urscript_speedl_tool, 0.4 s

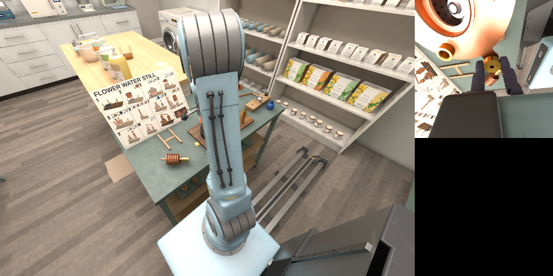R -14 502 529, 0 100 0, 66 0 -75, 26. Base. Camera 643, 0 75 66, 100 0 0

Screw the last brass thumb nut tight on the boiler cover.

speedl(in_tool([0.024, 0.010, 0.000, 0.00, 0.00, 2.04]), a=5)
rq_move(255)
set_base([0.000, 0.000, 0.000])
